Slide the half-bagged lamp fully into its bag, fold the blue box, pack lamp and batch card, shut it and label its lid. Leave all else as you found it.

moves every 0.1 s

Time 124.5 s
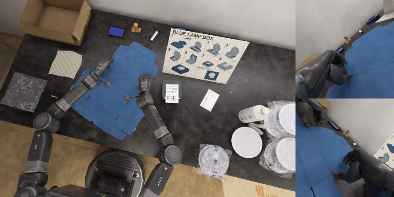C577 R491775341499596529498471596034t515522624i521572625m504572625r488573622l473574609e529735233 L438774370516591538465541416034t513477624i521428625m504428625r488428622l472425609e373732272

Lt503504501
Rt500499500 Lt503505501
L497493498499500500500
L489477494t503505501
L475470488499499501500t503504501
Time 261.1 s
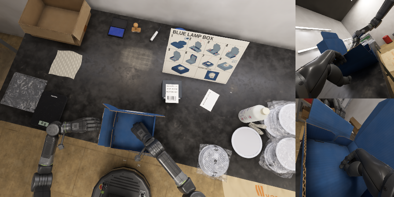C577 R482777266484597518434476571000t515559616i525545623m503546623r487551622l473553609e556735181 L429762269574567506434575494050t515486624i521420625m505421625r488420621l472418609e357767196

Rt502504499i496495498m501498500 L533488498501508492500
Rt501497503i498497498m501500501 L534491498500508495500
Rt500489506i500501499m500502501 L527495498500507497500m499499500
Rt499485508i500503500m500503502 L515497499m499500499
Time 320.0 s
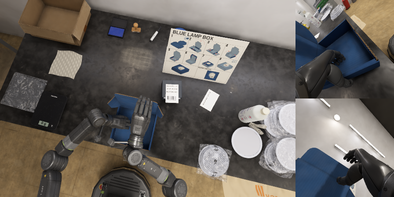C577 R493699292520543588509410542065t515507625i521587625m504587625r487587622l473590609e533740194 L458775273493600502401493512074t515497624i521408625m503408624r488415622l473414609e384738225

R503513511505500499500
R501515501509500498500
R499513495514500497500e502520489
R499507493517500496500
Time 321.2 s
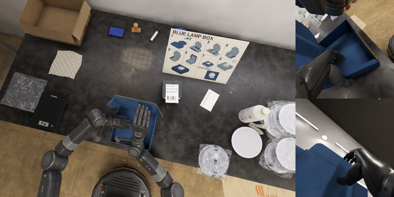C577 R492710288522493597498400494066t515507625i521587625m504587625r487587622l473590609e532758184 L458775273493600502401493512074t515497624i521408625m503408625r488415622l473414609e384738225

R498509492
hold
R500500500
hold
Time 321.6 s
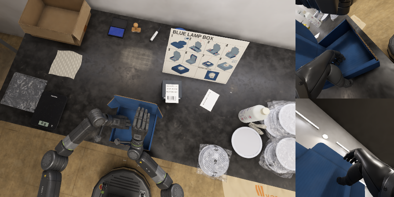C577 R491714285522496597499400496066t515507625i521587625m504587625r487587622l473590609e533760182 L458775273493600502401493512074t515497624i521408625m503408625r488415622l473414609e384738225

hold
R500492499493500502500e503496502
R500485498486500503500
R500479497482500504500
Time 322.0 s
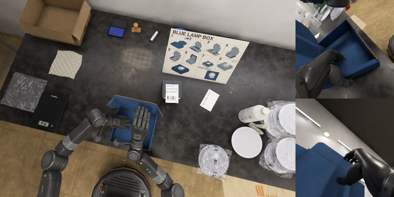C577 R491712285522505597501400505066t515507625i521587625m504587625r487587622l473590609e533758183 L458775273493600502401493512074t515497624i521408625m503408625r488415622l473414609e384738225

R499480497482500504500
R499481498483500504500
R500481500483500504500
R501480505482500504500
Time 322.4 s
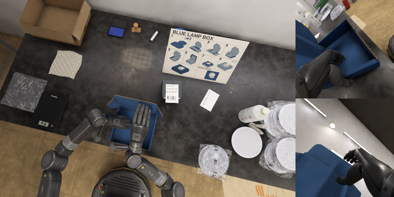C577 R491705285521529593506404528066t515507625i521587625m504587625r487587622l473590609e533753187 L458775273493600502401493512074t515497624i521408625m503408624r488415622l473414609e384738225

R502480510482500504500
R503486517483500504500e496469518
R505494522486500504500
R505503522491500502500
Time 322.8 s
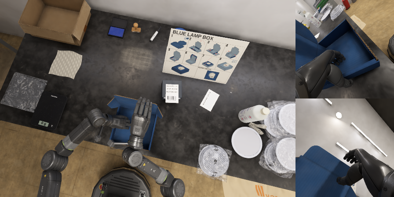C577 R492701291519550584511413549066t515507625i521587625m504587625r487587622l473590609e531741194 L458775273493600502401493512074t515497624i521408625m503408625r488415622l473414609e384738225

R504509517
R503514511501500500500
R501514506505499499500
R501512502510500498500
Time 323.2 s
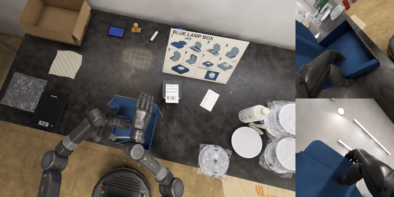C577 R493706296519551584511414550066t515507625i521587625m504587625r487587622l473590609e530743194 L458775273493600502401493512074t515497624i521408625m503408624r488415622l473414609e384738225

R500508499515500497500
R500506496518500496500
R499505495518500495500e500520488
R499506495519500496500e499519489
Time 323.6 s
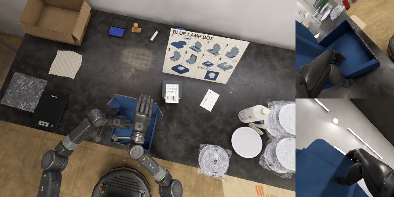C577 R493707295521531593506405530066t515507624i521587625m504587625r487587622l473591609e530751190 L458775273493600502401493512074t515497624i521408625m503408625r488415622l473414609e384738225

R499507495519500496500
R499509495518500496500l500498500
R499509494517500496500i500498500
R498512493513500497500t500499500i500497500l499498500
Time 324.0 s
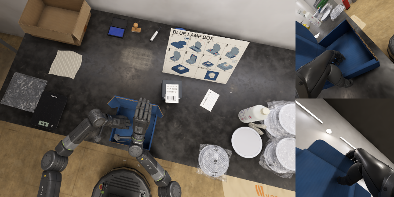C577 R493708293521507597501400507065t515508624i521589625m504587625r487588622l473591608e529757186 L458775273493600502401493512074t515497624i520408625m503408625r488415622l473414609e384738225

R498514491508500498500i500496500l500497501
R498516490l500495502
R498518490t500497500i500493501r501497500
R499516494t500499500i500490501r501495500l500493502
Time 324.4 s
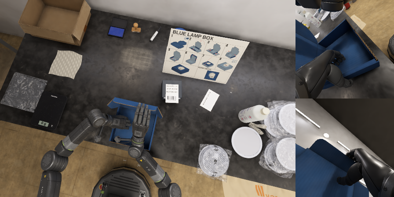C577 R492711289521499598499400499068t515507624i521592625m504587625r487591622l472593608e530760183 L458775273493600502401493512074t515497624i520408625m503408625r488415622l473414609e384738225

Ri500489501r501494500l500493502
hold
Ri500492500r500497500l500494502
hold
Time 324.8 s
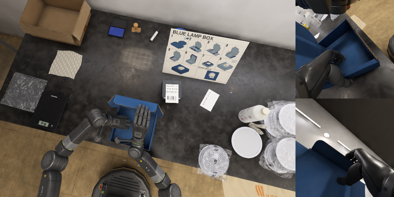C577 R492714288521499598499400499065t515506624i521586625m504587625r488586622l472589609e530761183 L458775273493600502401493512074t515497624i521408625m503408625r488415622l473414609e384738225

Rl500496501
Ri500496500
hold
Ri500497500r500500499l500498501
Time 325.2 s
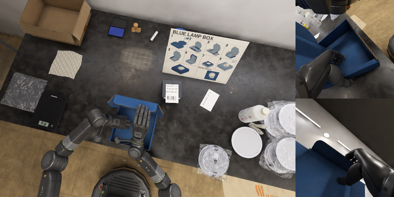C577 R492714288522499598499400499065t515506624i521585625m504587625r488586622l472588609e530761183 L458775273493600502401493512074t515497624i521408625m503408625r488415622l473414609e384738225

R500506500498500501500
R500513498495500501500i500498500r500501500
R499518497493500502500l500499500
R500519496492500502500i500498500l500497501
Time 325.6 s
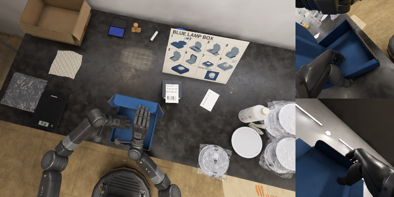C577 R491717287522504598500400504066t515506624i521586625m504588625r488588621l472588610e530763181 L458775273493600502401493512074t515497624i521408625m503408625r488415622l473414609e384738225

R500519498491500503500
R501519501490500503500l500497501
R501516503491500502500m500498501l500502499e501501498
Rl500504499
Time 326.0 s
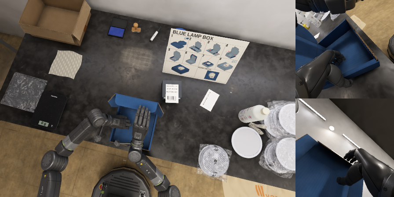C577 R491724287521516596503401516067t515506624i521588625m504589625r488587621l473585610e529765179 L458775273493600502401493512074t515497624i521408625m503408625r488415622l473414609e384738225

R500499499499501500500i500494501m500496501l500504499
R500490497501501500500l499504499
R500483498503500500500m499496500r500501500
R501480500503500499500m499497499
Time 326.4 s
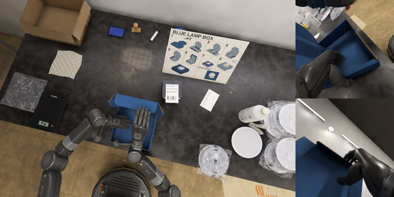C577 R491720287521514597503401513064t515506624i521585626m504586626r488587621l472589609e530764180 L458775273493600502401493512074t515497624i521408625m503408625r488415622l473414609e384738225

R501480502503500499500
R501479503m500499499
R501479503i499498499m501501500
R501478502498500501500i499499499m501502500e502488510
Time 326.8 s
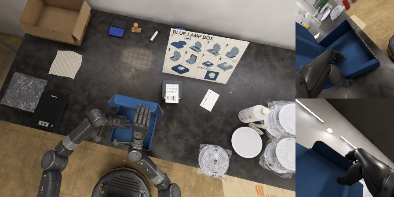C577 R492712288522512597502401512062t515506624i521582626m504585625r488588621l472589609e529761183 L458775273493600502401493512074t515497624i521408625m503408625r488415622l473414609e384738225

R500483501i500503499
R500490500i501504500m500501500
hold
hold
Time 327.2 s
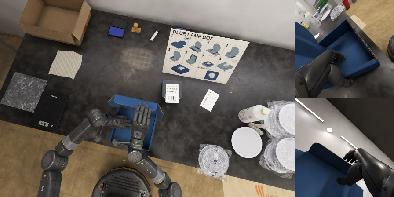C577 R492709288522514597503401513065t515506624i521586625m504587625r488588621l472589609e530759185 L458775273493600502401493512074t515497624i521408625m503408625r488415622l473414609e384738225

R499498479t500503500i500496500m500497500r500497500l500498500 L494486498500498502500
R501497460499500500500t500505500i500495500m500495500r500495500l500497500 L490466497501495500500
R511499450495500501500i500495500m500495500r500495500l500497500e525510476 L488451494503491495500t500502500i500498500m501498500r500491500l500492498
R524502454490499502500t500504500i500495500m500495500r500495500l500496500e534502474 L487454490504488491500t500503500i500496500l500494499
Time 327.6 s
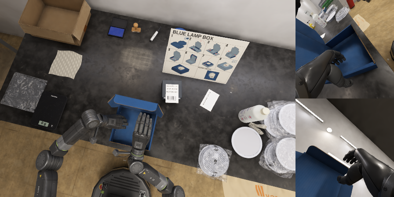C577 R494709274521518596504402517056t515511624i521581625m504582625r488583621l473586609e535762179 L455763272497600504400497504073t515497625i521409625m504409625r488411622l472409608e379736225

R536507464486499503500t500504500i500495500m500495500r500495500l500496500e541495473 L486465489505486489500t500503500
R543511473484499503500t500504500i500495500m500495500r500495500l500496500e543490472 L485473491505485488500m500499500l500498499
R546512478483498503500t500504500i500495500m500495500r500495500l500496500e545484471 L483480492505485487500l500498499
R547513480482498503500t500504500i500495500m500495500r500495500l500496500e545480469 L480485492504485487500
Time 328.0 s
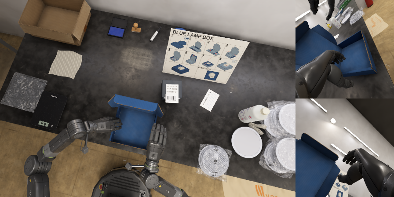C577 R511714264518539590507408538045t515515624i521575625m504576625r488577622l473580609e552759168 L449753269512599512402514484078t515500625i521407625m504407625r488406622l473408608e364738220

R546516485482498503500t500504500i500495500m500495500r500495500l500496500e541477468 L478489491504485487500
R544520492482498503500t500504500i500495500m500495500r500495500l500497500e535476470 L477492491505485488500
R542526502482499504500t500504500i500495500m500495500r500495500l500496500e527478475 L476494492505485488500
R540531510483499504500t500505500i500495500m500495500r500495500l500496500 L476495492505485487500
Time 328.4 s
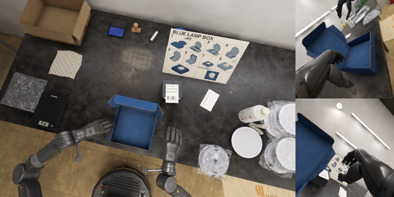C577 R528724262514561578509420560034t515520625i521569625m504570625r488571622l473576609e566750156 L441749266525594522411532466078t515500625i521407625m504407625r488406622l473408608e349742211

R538533516483498504500t500505500i500495500m500495500r500495500l500496500 L477495493505486487500
R537533517483498503500t500505500i500495500m500495500r500495500l500496500 L477496492505486488500
R537533516484498503500t500505500i500495500m500495500r500495500l500496500 L477495492505485488500
R534531515485499503500t500505500i500495500m500495500r500495500l500496500 L477495491505485487500
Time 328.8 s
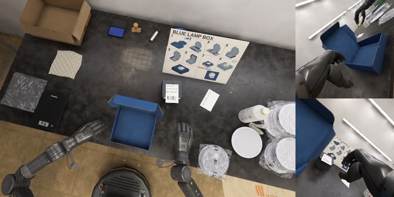C577 R543738268509577563510436576023t515526625i521563625m504563625r488565622l473571609e571743153 L432747263535587535427549452078t515500625i521407625m504407625r488406622l473408608e336744198

R522520509490499502500t500505500i500495500m500495500r500495500l500495500 L477495491505485487500
R509507503t500505500i500495500m500495500r500495500l500495500 L477495492505486487500
Rt500505500i500495500m500495500r500495500l500495500 L478494492505485488500
R499499499t500505500i500495500m500495500r500495500l500495500 L479495492504486489500e490512471
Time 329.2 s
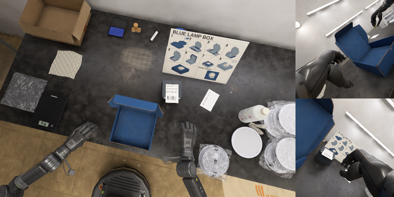C577 R547742269508581558511441580011t515531625i521557626m504557625r488558622l473565609e572741153 L424745261541577549447564444078t515500625i521407625m504407625r488406622l473408608e328746185

Rt500505500i500495500m500495500r500495500l500495500 L486496494503491492500
Rt500505500i500494500m500495500r500495500l500494500
Rt500505500m500495500r500495500l500494500
Rt499506500l500494500
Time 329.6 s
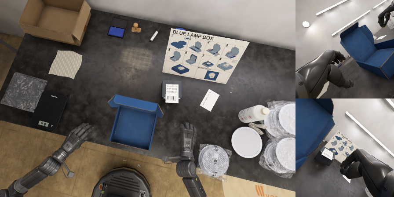C577 R547742270508581558511441580000t516537625i521551626m504551626r488552622l473558610e572741153 L421744260542574552453567443078t515500625i521407625m504407625r488406622l473408608e327749179

Rt499506500l500494500
Rt500502499
Rt501507497i499496498m500498499
R499499498t502513495i499493497m500497498
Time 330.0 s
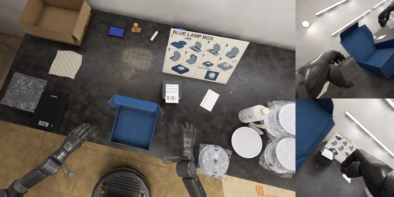C577 R546742270508581558511441580000t515541624i521550626m504550625r488551622l473553610e572741153 L421744260542574552453567442078t515500625i521407625m504407625r488406622l473408608e327749179

Rt502521491i499489495m500495497
Rt501511496i499493497m500498499
Rt501502500i499497499m500500501
Rt501501500i499498499m501500500
Rt501501499m500500499
Rm500499499 B501497500
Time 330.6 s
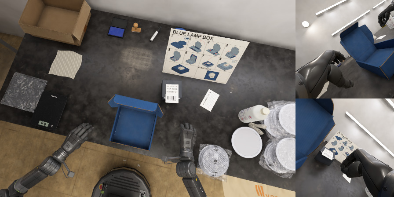C577 R546742269508581558511441580000t515541624i521551626m504550625r488551622l473553610e572742153 L421744260542574552453567442078t515500625i521407625m504407625r488406622l473408608e327749180

Ri500497499 B503488500
B506475500
B509462500
B512450500
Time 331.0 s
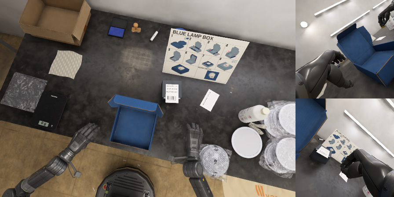C577 R557742270508581558511441580000t515541623i521551625m504549625r488551622l473553610e581741153 L432744260542574552453567442078t515500625i521407625m504407625r488406622l473408608e336749180

B514442499
B515437499
B514436499
B515436500
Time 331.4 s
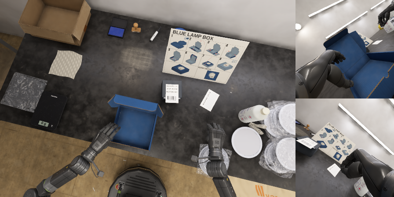C577 R585742270508581558511441580000t515541623i521551625m504549625r488551622l473553610e606742153 L459744261542574552453567442078t515500625i521407625m504407625r488406622l473408608e361749180

B514441500
B513447500
B510456500
B507469499
